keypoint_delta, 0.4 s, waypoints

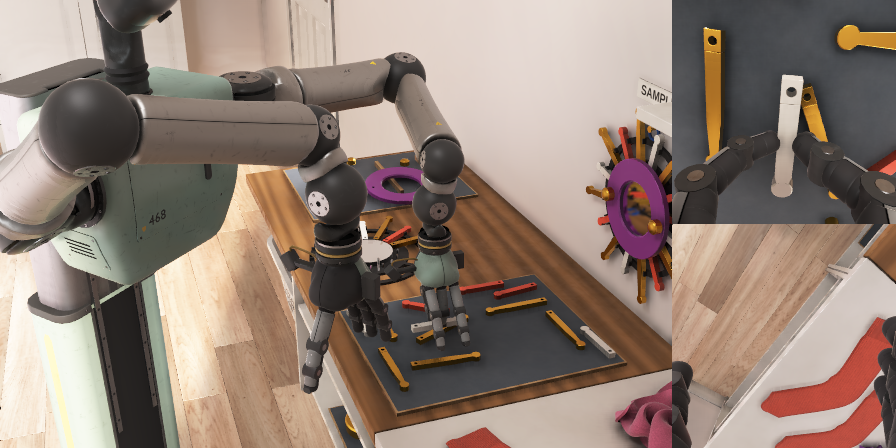R -19 671 993, 0 100 0, 56 0 83, 126, tips 0 -75 145, 23 74 147, 0 74 147, -23 74 147. L 147 876 1393, 1 100 -3, -25 4 97, 7, tips 0 15 144, 23 -87 140, 0 -10 146, -23 -90 140. Base. Camera 939, -2 43 90, 100 4 0

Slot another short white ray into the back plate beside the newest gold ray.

R500500500499499500499499500 L497491599501501495498501509t500488496i500508505m500517492r500508505 B500500499
